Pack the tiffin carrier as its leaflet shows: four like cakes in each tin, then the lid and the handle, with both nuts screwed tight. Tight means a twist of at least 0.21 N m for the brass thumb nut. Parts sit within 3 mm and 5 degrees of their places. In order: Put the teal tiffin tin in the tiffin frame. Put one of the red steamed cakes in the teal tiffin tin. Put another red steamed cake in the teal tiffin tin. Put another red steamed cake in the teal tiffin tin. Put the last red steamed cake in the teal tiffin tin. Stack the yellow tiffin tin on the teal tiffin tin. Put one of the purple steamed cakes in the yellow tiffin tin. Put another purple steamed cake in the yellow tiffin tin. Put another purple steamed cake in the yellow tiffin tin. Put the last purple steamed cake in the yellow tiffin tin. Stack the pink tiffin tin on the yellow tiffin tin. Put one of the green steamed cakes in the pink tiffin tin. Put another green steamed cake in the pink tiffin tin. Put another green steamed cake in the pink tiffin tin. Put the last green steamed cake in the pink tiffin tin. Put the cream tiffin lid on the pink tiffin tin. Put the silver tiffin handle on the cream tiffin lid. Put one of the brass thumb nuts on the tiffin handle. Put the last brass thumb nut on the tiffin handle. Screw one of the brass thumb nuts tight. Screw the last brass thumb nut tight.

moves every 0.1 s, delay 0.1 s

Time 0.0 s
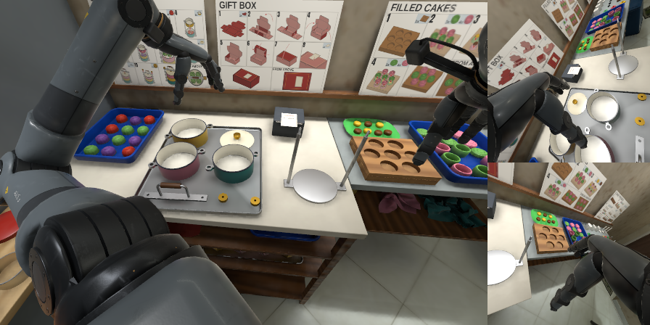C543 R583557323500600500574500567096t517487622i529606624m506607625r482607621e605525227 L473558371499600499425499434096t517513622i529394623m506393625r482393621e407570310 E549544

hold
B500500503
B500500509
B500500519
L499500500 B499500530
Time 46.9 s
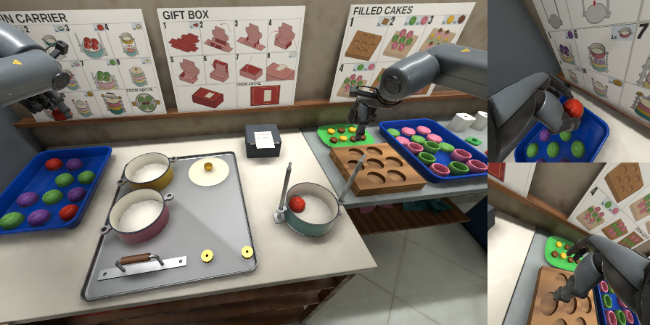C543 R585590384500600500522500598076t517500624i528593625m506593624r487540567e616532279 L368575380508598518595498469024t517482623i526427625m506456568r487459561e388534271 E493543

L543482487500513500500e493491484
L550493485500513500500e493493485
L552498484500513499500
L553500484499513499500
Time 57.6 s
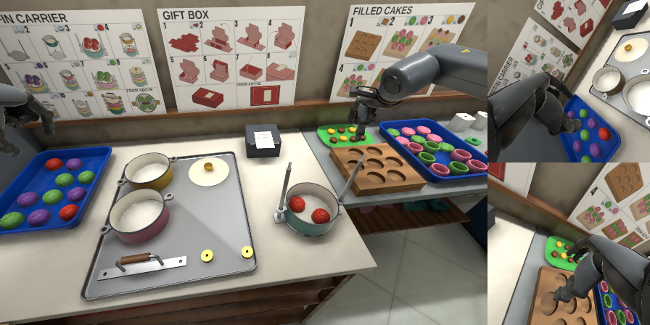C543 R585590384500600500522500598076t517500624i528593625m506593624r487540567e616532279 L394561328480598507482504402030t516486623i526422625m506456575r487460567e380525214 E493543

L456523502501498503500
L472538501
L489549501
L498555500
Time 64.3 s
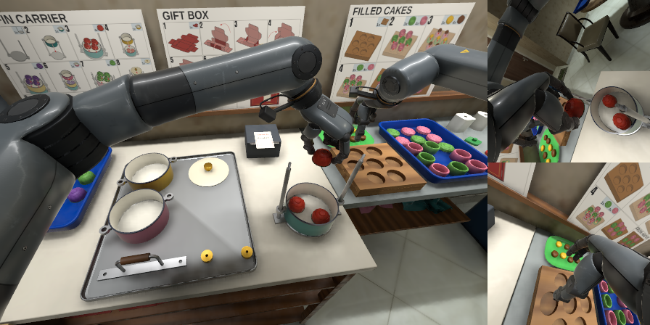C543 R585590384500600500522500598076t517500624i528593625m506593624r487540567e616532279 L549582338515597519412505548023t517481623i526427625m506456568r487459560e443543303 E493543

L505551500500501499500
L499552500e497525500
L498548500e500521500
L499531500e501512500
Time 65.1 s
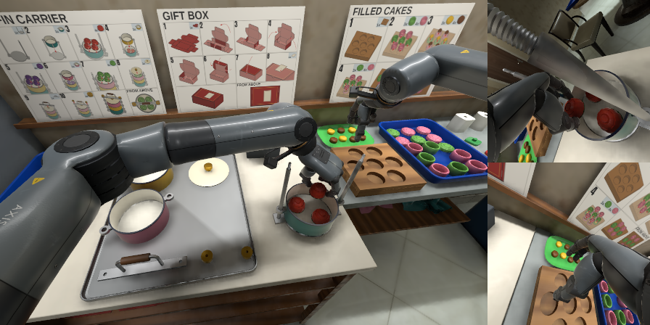C543 R585590384500600500522500598076t517500624i528593625m506593624r487540567e616533279 L550608338516597518413505549023t517481623i526427625m506456568r487459560e444555304 E493543

hold
L500511500
L500522499
L500525499
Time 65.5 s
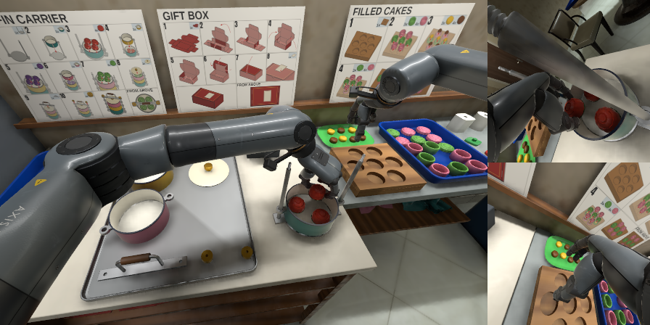C543 R585590384500600500522500598076t517500624i528593625m506593624r487540567e616533279 L550611338516597518413505549023t517481623i526427625m506456568r487459560e444556304 E493543

L500522500500500499500
L500517500
L500511500
hold
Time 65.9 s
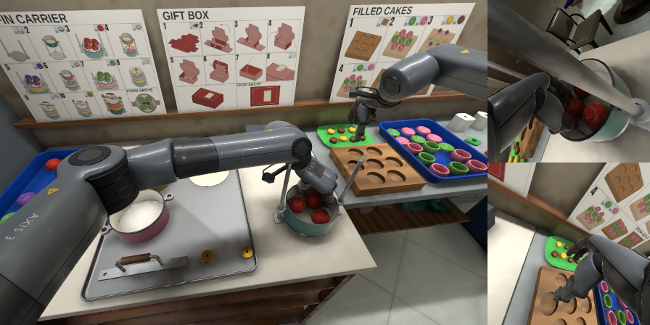C543 R585590384500600500522500598076t517500624i528593625m506593624r487540567e616533279 L551620338517597519413506549023t517481623i526427625m506456568r487459560e445562303 E493543

L499503499
hold
hold
L499505498t500497500
L499507497
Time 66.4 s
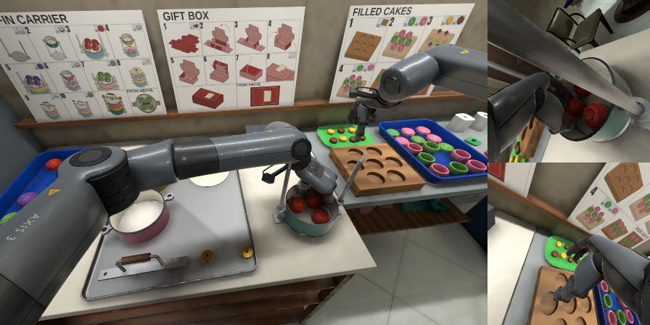C543 R585590384500600500522500598076t517500624i528593625m506593624r487540567e616533279 L550620338517597519413506549023t517481623i526427625m506456568r487459560e445562303 E493543

hold
L498508498
hold
hold
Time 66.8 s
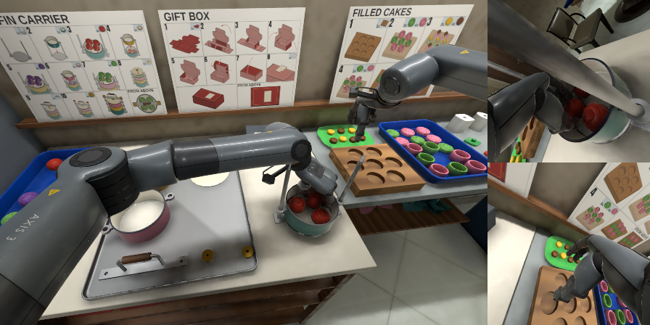C543 R585590384500600500522500598076t517500624i528593625m506593624r487540567e616533280 L551619338518596519413506549023t517481623i526428625m506456568r487459560e445562304 E493543

Lt500498500i500502500
Lt500499500i500501500
Lt500501500i500499500
Lt500502500i500498500
Lt500503500i500498500
Lt500503500i500497500
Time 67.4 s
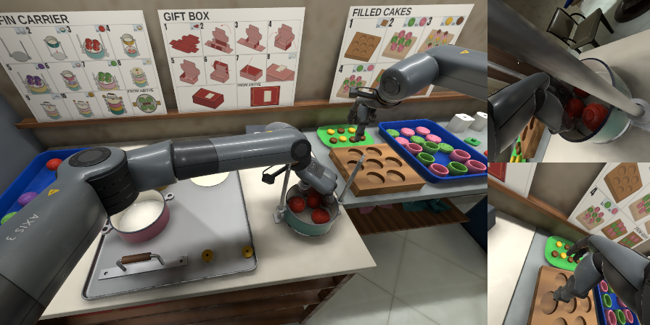C543 R585590384500600500522500598076t517500624i528593625m506593624r487540567e616533280 L551619338518596519413506549025t516483623i526426625m506456568r487459560e445562304 E493543

Li500496500m500500503r500501502
Lm500500504r500501504
Lm500500505r500501505
Lm500500502
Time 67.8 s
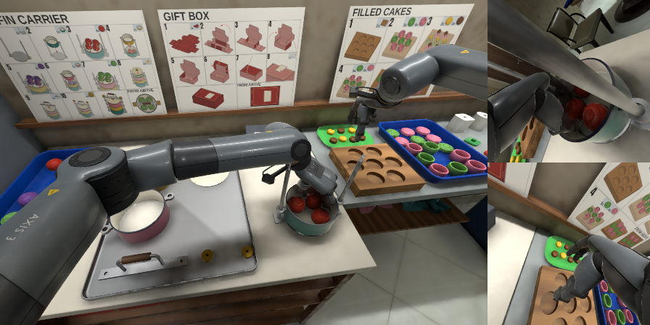C543 R585590384500600500522500598076t517500624i528593625m506593624r487540567e616533279 L551619338518596519413506549030t516485623i526422625m506457571r487460563e445562303 E493543

Lm500499503
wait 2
Lt501498500i500502500m500500502r500500501
Lt501495500i500505500m500500501
hold
Lt500496500i500505500
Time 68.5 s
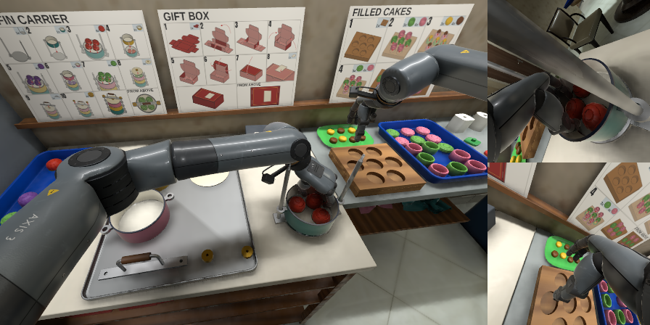C543 R585590384500600500522500598076t517500624i528593625m506593624r487540567e616533279 L551619338518596519413507549027t517484623i526424625m506457575r487460566e445562303 E493543

Lt500498500i500502500m500500499
Lt500496499i500504499m500500497r500500498
Lr500500497
L498509498t500495499i499505499m500500497r500500497
L497508497m500500497r500500497
Lm500500497
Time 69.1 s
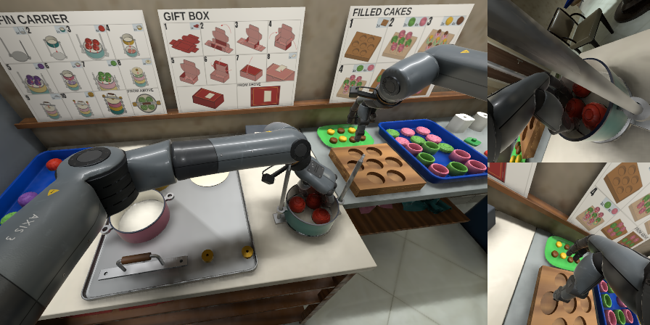C543 R585590384500600500522500598076t517500624i528593625m506593624r487540567e616533279 L551619338518596519413507549024t516482623i526426625m506457572r487460564e445562303 E493543

L498508498m500500497r500499498
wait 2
Lt502496500
Lt501499500i500501500
Lt500501500i500499500
hold
Lt500502500i500498500
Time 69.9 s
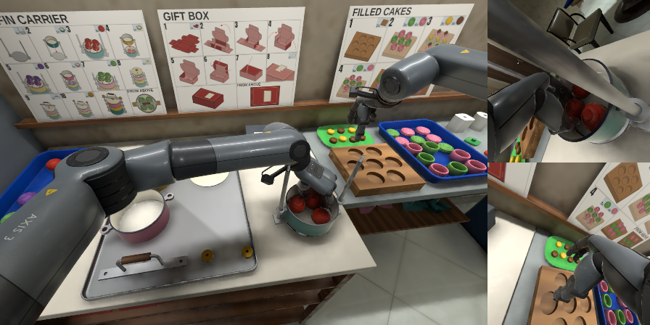C543 R585590384500600500522500598076t517500624i528593625m506593624r487540567e616533279 L550619338518596519413506549026t516483623i526425625m506457568r487459561e444562303 E493543

Lt500503500i500497500
Lt500503500
Li500498500m500500501r500500501
Lm500500504r500501503
Li500499500m500500505r500501504
Lt501500500i500499500m500500505r500500504
hold
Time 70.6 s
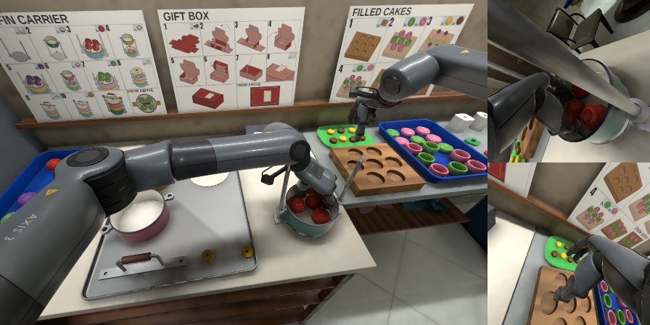C543 R585590384500600500522500598076t517500624i528593625m506593624r487540567e616533279 L550619338518596519413506549030t516486623i526422625m506457572r487460564e444562303 E493543

hold
Lt500495500i499504500r500500501
hold
Li500504500
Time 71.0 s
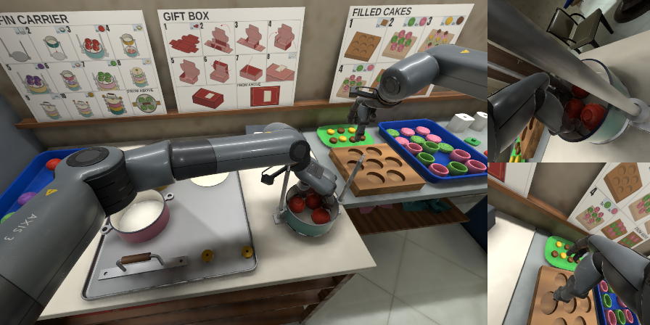C543 R585590384500600500522500598076t517500624i528593625m506593624r487540567e616533279 L550619338518597519413506549027t517484623i526424625m506457574r487459567e444562303 E493543

Lt500499500i500501500
Lt501497500i500504500m500500498r500500498
Lm500500497r500500497
Lt501496500i500505499m500500497r500500497
L497507497t500495500m500500497r500500497
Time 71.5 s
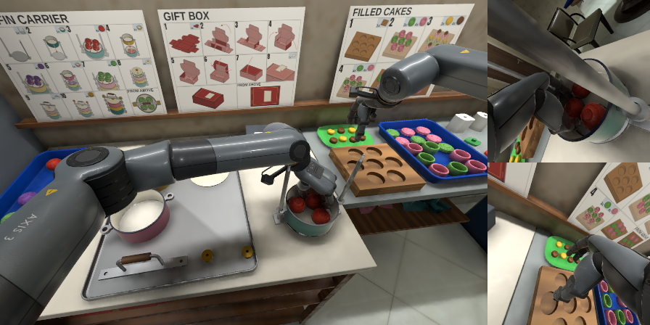C543 R585590384500600500522500598076t517500624i528593625m506593624r487540567e616533279 L550619338518597519413506549025t517482623i526426625m506457572r487459564e444562303 E493543

Li500505499m500500497r500500497
L497507498
Lr500499498
hold
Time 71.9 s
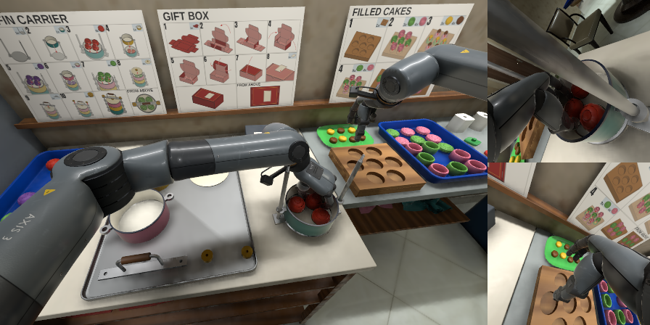C543 R585590384500600500522500598076t517500624i528593625m506593624r487540567e616533279 L550619337518597519413506549024t516482624i526426625m506457569r487459561e443562303 E493543

hold
Lt501497500i500502500
Lt500499500i500501500
Lt500501500i500499500
Lt500502500i500498500
Lt500503500i500497500
Lt500503500i500497500
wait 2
Lt500501500m500500501r500501501
Lt501501500m500500503r500501504
Lm500500504r500501505
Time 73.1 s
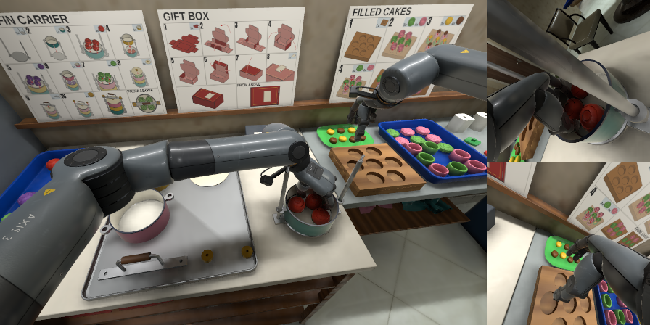C543 R585590384500600500522500598076t517500624i528593625m506593624r487540567e616533279 L550619337518597519413506549030t515486624i526422625m506457569r487459561e443562303 E493543

Lm500500504
Li500499500r500500502
L499505500m500499502r500500502
L500500501e502495501
L501494501m500500501
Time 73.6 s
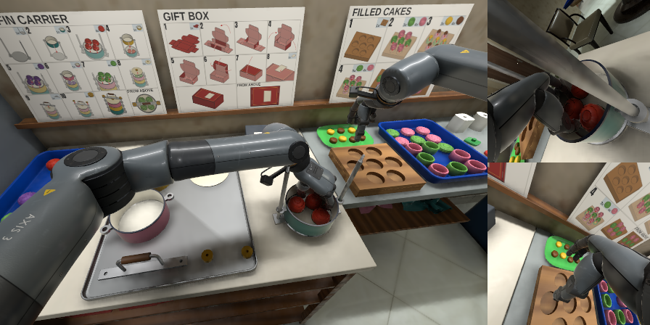C543 R585590384500600500522500598076t517500624i528593625m506593624r487540567e616533279 L550619337518597519413506549031t516486624i526422625m506456574r487460566e443562303 E493543

L501487500
L500485499
L499485499
L500487500
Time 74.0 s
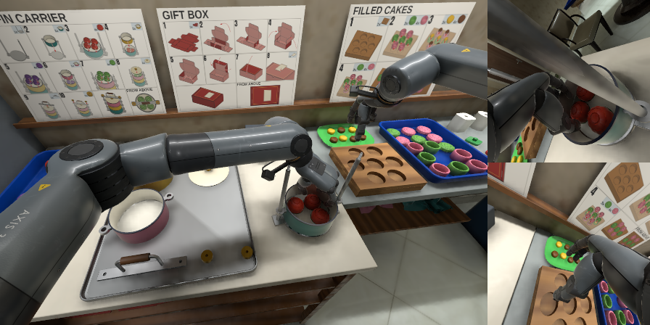C543 R585589384500600500522500598076t517500624i528593625m506593624r487540567e616532279 L550614337517597518413506549031t516486624i526421625m506456575r487460567e443558303 E493543

L500493501
hold
hold
L500500499
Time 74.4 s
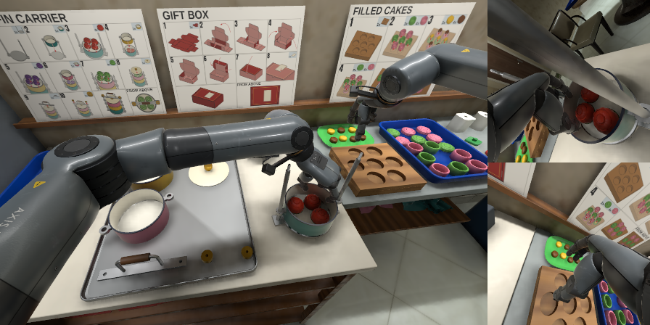C543 R585590384500600500522500598076t517500624i528593625m506593624r487540567e616532279 L550611337517597518413506549031t516486624i526421625m506456575r487460567e443557303 E493543

hold
hold
L500501500
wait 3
L498481500500499500500
L492464501500497500500e490481501
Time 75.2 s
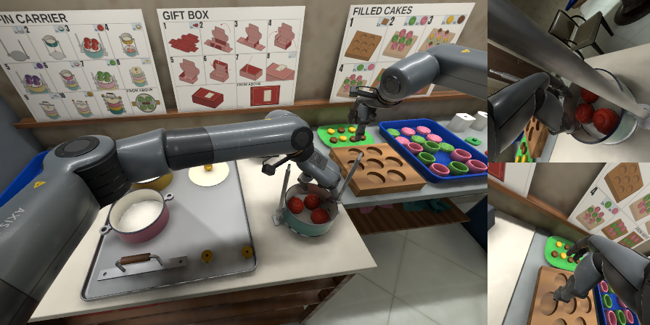C543 R585590384500600500522500598076t517500624i528593625m506593624r487540567e616532279 L550611337517597518413506549031t516486624i526421625m506456575r487460567e443557303 E493543

L479472504499491500500e475479499
L466489506498485500500
L459499508498482500500
L457500508498482500500
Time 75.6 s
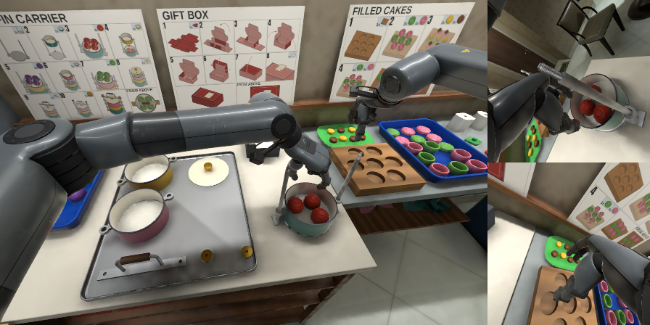C543 R585590384500600500522500598076t517500624i528593625m506593624r487540567e616532279 L539601339514597519406507533031t516486624i526421625m506456575r487460567e433550303 E493543

L457500508498482500500
L458500508498482499500e463489485
L458501508497482499500
L458500508497481500500
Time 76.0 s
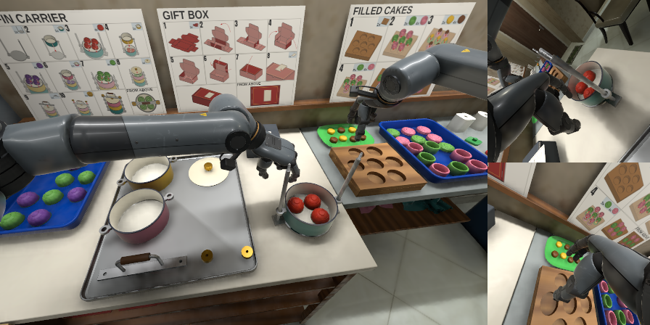C543 R585590384500600500522500598076t517500624i528593625m506593624r487540567e616532279 L520601342509598520401508506031t516486624i526421625m506456575r487460567e415546297 E493543

L458501508498481500500
L459500508498482500500
L458500508498482500500
L458500508498482500500e478493480
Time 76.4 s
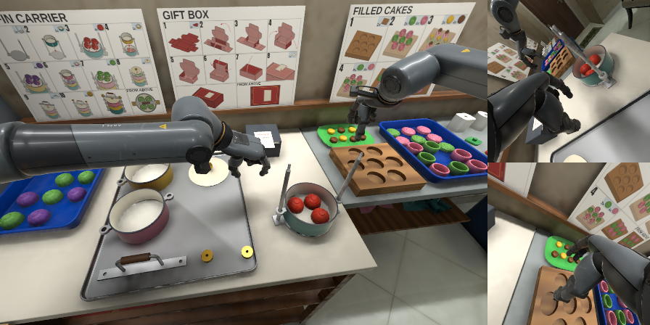C543 R585589384500600500522500598076t517500624i528593625m506593624r487540567e616532279 L502601345504598518403508477031t516486624i526421625m506456575r487460567e402543288 E493543

L458501508497482500500
L459500508498482500500
L458500509498482500500
L458500509498482500500
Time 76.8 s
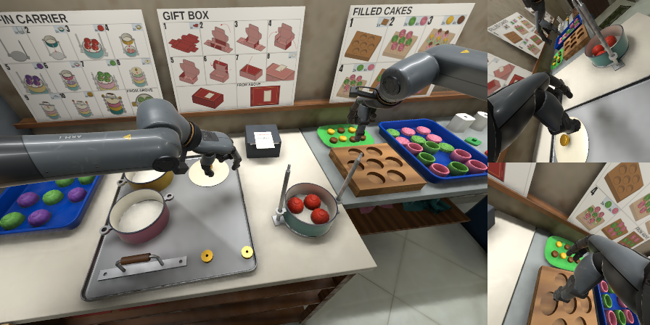C543 R585590384500600500522500598076t517500624i528593625m506593624r487540567e616533279 L483601349500599515413508451031t516486624i526421625m506456575r487460567e392541278 E493543

L458500508498482500500
L458500508498481500500
L458500508498481500500
L458500508497482500500e491494483
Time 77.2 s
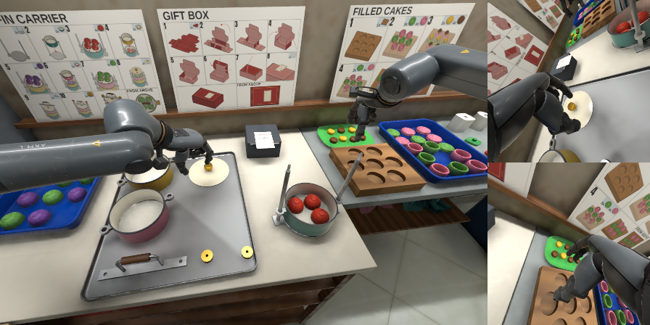C543 R585590384500600500522500598076t517500624i528593625m506593624r487540567e616533279 L464601352497599512430506429031t516486624i526421625m506456575r487460567e385541269 E493543

L458500509497482500500
L459499509498482500500
L458500508499482500500
L461500508499483500500
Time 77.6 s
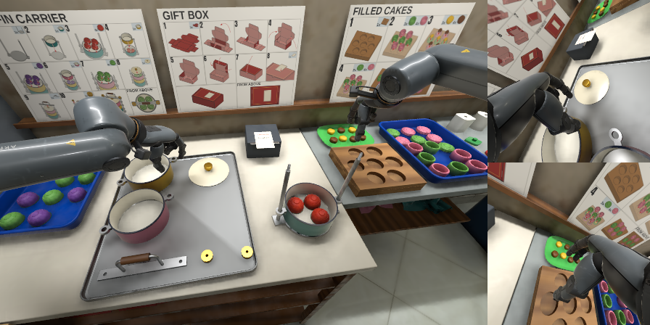C543 R585590384500600500522500598076t517500624i528593625m506593624r487540567e616533279 L446601355495600507452503412031t516486624i526421625m506456575r487460567e381539262 E493543

L476500505500489500500
L491500502500496500500
hold
hold
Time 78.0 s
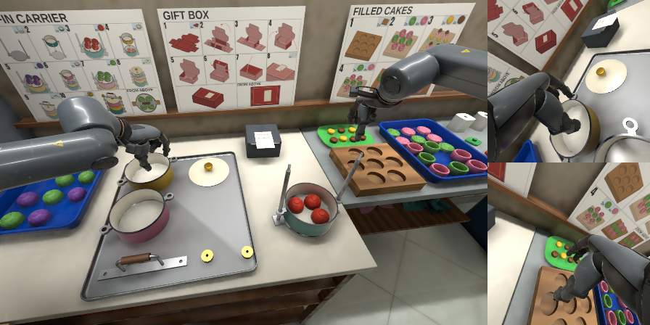C543 R585590384500600500522500598076t517500624i528593625m506593624r487540567e616532279 L437601357494600505465503406031t516486624i526421625m506456575r487460567e380539259 E493543

L501500499
hold
L490500502500496500500
L473500505500489499500
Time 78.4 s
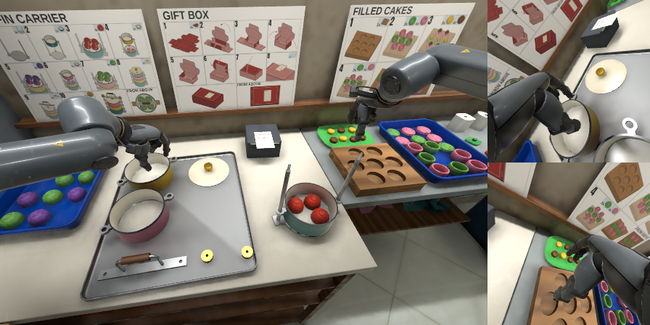C543 R585590384500600500522500598076t517500624i528593625m506593624r487540567e616532279 L437601357494600505465503406031t516486624i526421625m506456575r487460567e380539259 E493543

L461500507501484498500
L457500508501482497500e496496488
L457500508500481497500
L457499509500481498500
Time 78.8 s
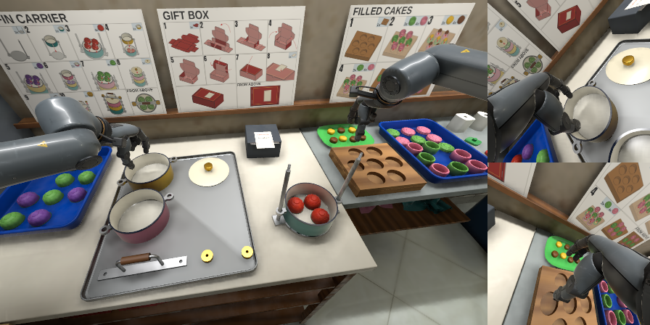C543 R585590384500600500522500598076t517500624i528593625m506593624r487540567e616533279 L420601360496600505489504401031t516486624i526421625m506456575r487460567e378539255 E493543

L458500508500481498500
L457500508501482498500
L456500508501482499500
L457500507500482499500
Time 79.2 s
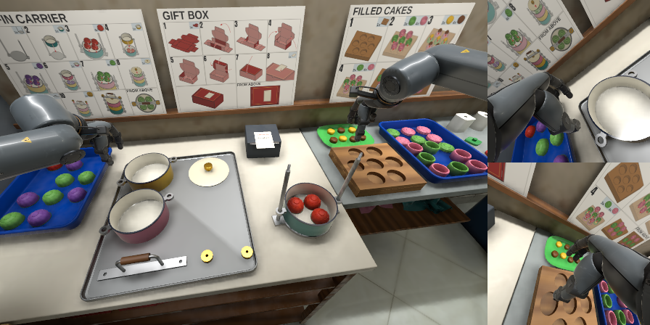C543 R585590384500600500522500598076t517500624i528593625m506593624r487540567e616533279 L399601364498600504520505402031t516486624i526421625m506456575r487460567e377539252 E493543

L458499508500481498500
L458499508501481498500
L458500508501482498500e502501506
L458501508501482498500e503501509
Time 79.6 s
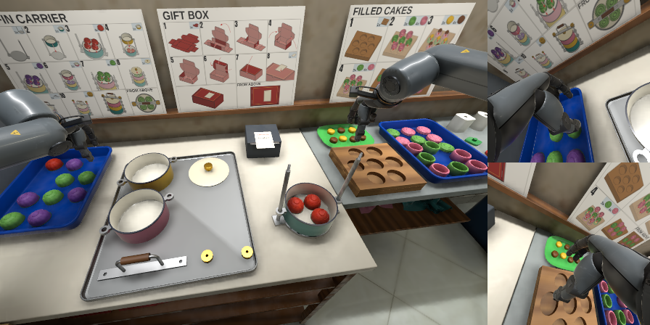C543 R585590384500600500522500598076t517500624i528593625m506593624r487540567e616532279 L383601367500600504544504410031t516486624i526421625m506456575r487460567e377540253 E493543

L458500508500481498500
L458500507500481499500
L458500508501482499500
L458500508501482498500
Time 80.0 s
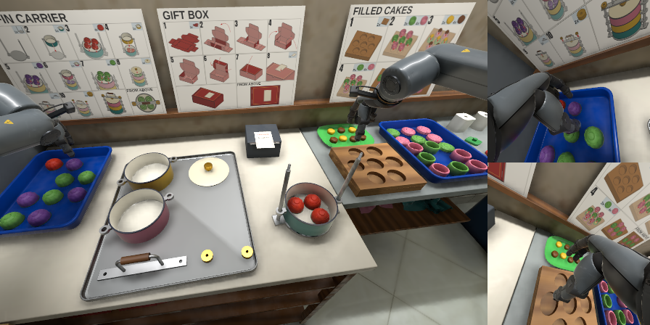C543 R585590384500600500522500598076t517500624i528593625m506593624r487540567e616532279 L364601370502600505567503426031t516486624i526421625m506456575r487460567e379541258 E493543

L458500507500482498500
L458500508500482499500
L461504508501481499500
L467510507501482499500e517509528
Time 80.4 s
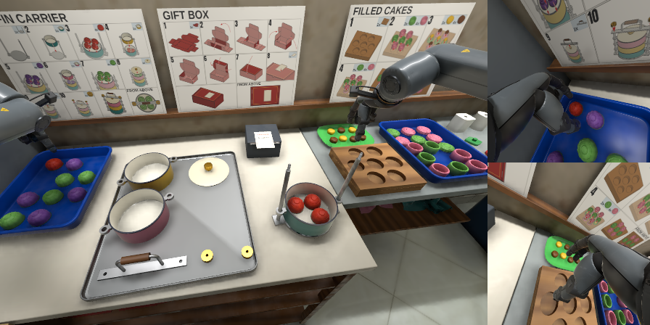C543 R585590384500600500522500598076t517500624i528593625m506593624r487540567e616532279 L346601374503600506585500447031t516486624i526421625m506456575r487460567e383545266 E493543

L474522505500487499500e517514525
L483537503500494500500e514523519
L491538501e509521512
L496520501
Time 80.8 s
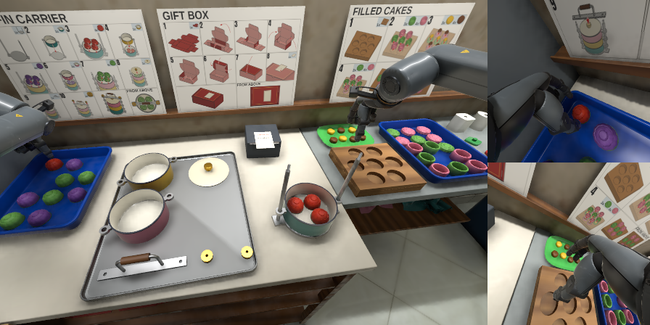C543 R585590384500600500522500598076t517500624i528593625m506593624r487540567e616532279 L336613375504600506592498462031t516486624i526421625m506456575r487460567e389552277 E493543

hold
hold
hold
hold
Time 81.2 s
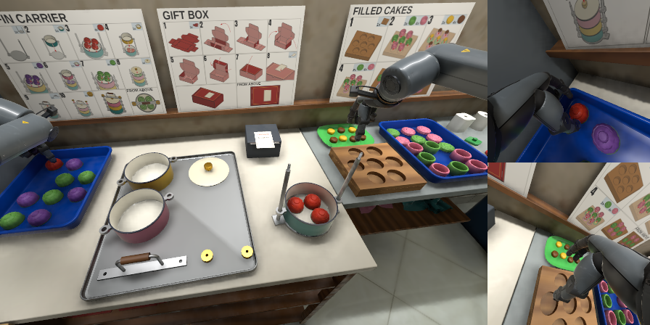C543 R585589384500600500522500598076t517500624i528593625m506593624r487540567e616532279 L335615375504600507592499462031t516486624i526421625m506456575r487460567e391554278 E493543

hold
L500500501
L500500501
hold
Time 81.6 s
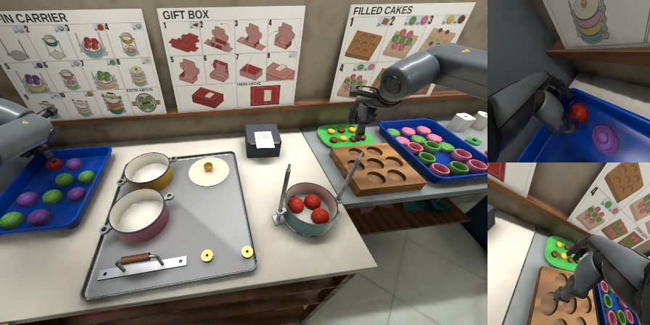C543 R585589384500600500522500598076t517500624i528593625m506593624r487540567e616532279 L335615376504600507592499462031t516486624i526421625m506456575r487460567e391555278 E493543

hold
hold
L500509499t500501500i500499500
L500518498
L500519499
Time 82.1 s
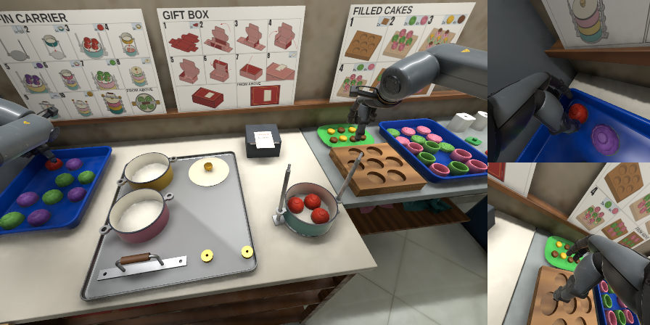C543 R585589384500600500522500598076t517500624i528593625m506593624r487540567e616532279 L335617376504600507592499462031t516486624i526421625m506456575r487460567e391555279 E493543

L499515500
L500508500
hold
hold
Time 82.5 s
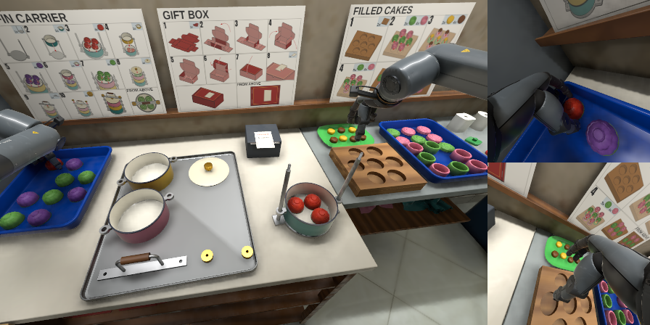C543 R585590384500600500522500598076t517500624i528593625m506593624r487540567e616532279 L335623375504600507592499461032t516487624i526421625m506456575r487460567e392559280 E493543

hold
L500500500
hold
hold
Li500499501
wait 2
Lt501495500i500505500
Li500506499
Lt500495500i499507499
Lt500501500i500502500
